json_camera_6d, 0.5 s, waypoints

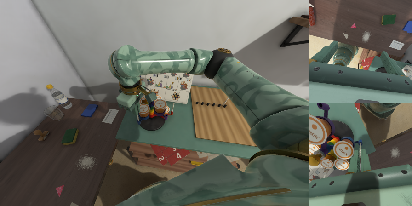R -76 34 431, 0 66 75, -41 68 -61, 5. L -472 100 220, 0 66 75, 11 -74 66, 110. Base. Camera 577, 0 -67 -75
{"right": {"position": [-0.076, 0.034, 0.431], "rotation": [0.914, 0.304, -0.269, -0.406, 0.683, -0.608], "gripper": 0.005}, "left": {"position": [-0.472, 0.100, 0.220], "rotation": [-0.994, -0.078, 0.071, 0.105, -0.744, 0.660], "gripper": 0.110}, "base": [0.000, 0.000, 0.000]}

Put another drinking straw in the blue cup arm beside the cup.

{"right": {"position": [-0.076, 0.035, 0.432], "rotation": [0.914, 0.305, -0.268, -0.406, 0.682, -0.608], "gripper": 0.017}, "left": {"position": [-0.472, 0.100, 0.220], "rotation": [-0.994, -0.079, 0.070, 0.105, -0.745, 0.659], "gripper": 0.110}, "base": [0.000, 0.000, 0.000]}
